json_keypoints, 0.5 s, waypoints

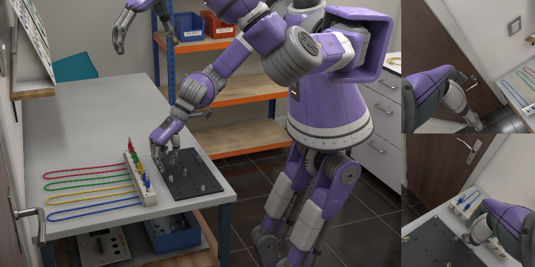R 444 -19 66, 0 1 -100, 98 22 0, 8, tips 15 31 124, 16 63 125, 6 43 74, -10 40 66. L 536 209 497, 0 0 -100, -100 0 0, 96, tips 15 12 123, 21 -106 124, 4 -106 125, -13 -107 122. Base. Camera 765 1156 773, -31 -84 -45, -94 35 -1
{"right": {"points": [443.4, -20.1, 186.3, 430.1, -22.4, 66.3, 457.3, -16.4, 66.4], "thumb": [14.9, 30.5, 124.3], "index": [15.5, 63.3, 125.5], "middle": [5.8, 43.5, 73.9], "ring": [-10.0, 40.2, 66.0]}, "left": {"points": [535.8, 209.6, 616.7, 478.0, 209.2, 496.6, 594.0, 209.2, 496.8], "thumb": [15.1, 12.0, 123.1], "index": [21.1, -105.7, 124.2], "middle": [4.0, -106.2, 125.3], "ring": [-12.5, -106.9, 121.5]}, "base": [0.0, 0.0, 0.000]}

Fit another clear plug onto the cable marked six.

{"right": {"points": [431.6, -19.2, 138.9, 418.5, -22.7, 18.8, 445.5, -15.7, 18.9], "thumb": [14.9, 32.0, 124.3], "index": [15.1, 62.5, 125.5], "middle": [5.7, 43.6, 74.0], "ring": [-10.0, 40.2, 66.1]}, "left": {"points": [535.9, 209.6, 616.6, 478.0, 209.2, 496.5, 594.0, 209.2, 496.7]}, "base": [-0.1, -0.1, 0.000]}
